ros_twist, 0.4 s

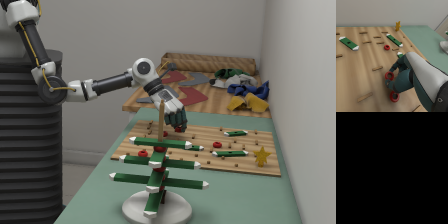R 553 -416 46, 31 14 -94, 41 -91 0, 12, tips 15 27 124, 16 65 126, 7 44 64, -10 41 57, -22 41 52. Base. Camera 190 -1864 513, 21 94 -27, 98 -20 5

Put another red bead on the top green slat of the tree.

twist: {linear: {x: -0.012, y: -0.106, z: 0.175}, angular: {x: 0.00, y: 0.00, z: -0.20}}
gripper: {position: 0.000}
thumb: {thumb_x: 0.000, thumb_y: 0.000, thumb_z: 0.000}
index: {index_x: 0.000, index_y: 0.000, index_z: 0.000}
middle: {middle_x: 0.000, middle_y: 0.003, middle_z: -0.002}
ring: {ring_x: 0.000, ring_y: 0.000, ring_z: 0.000}
little: {little_x: -0.001, little_y: 0.002, little_z: -0.002}
cmd_vel: {linear: {x: 0.000, y: 0.000}, angular: {z: 0.000}}
